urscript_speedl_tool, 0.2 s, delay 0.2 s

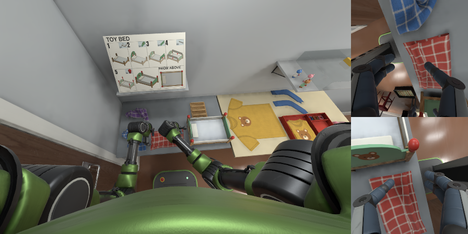R 42 879 302, 40 89 -21, -6 -21 -98, 63, tips 0 -41 145, 12 39 147, -12 39 147. L -179 880 290, 7 97 -24, 29 21 93, 63, tips 0 41 146, 12 -39 147, -12 -39 147. Base. Camera 1004, 0 88 47, 100 0 0

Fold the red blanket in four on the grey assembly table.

speedl(in_tool([-0.031, -0.136, 0.044, 0.19, -0.17, -0.09]), a=5) # right
rq_move(115) # right
set_thumb([0.000, 0.000, 0.000]) # right
set_index([0.000, 0.000, 0.000]) # right
set_middle([0.000, 0.000, 0.000]) # right
speedl(in_tool([0.021, 0.107, 0.060, -0.23, 0.01, -0.09]), a=5) # left
rq_move(115) # left
set_thumb([0.000, 0.000, 0.000]) # left
set_index([0.000, 0.000, 0.000]) # left
set_middle([0.000, 0.000, 0.000]) # left
set_base([0.000, 0.000, 0.00])
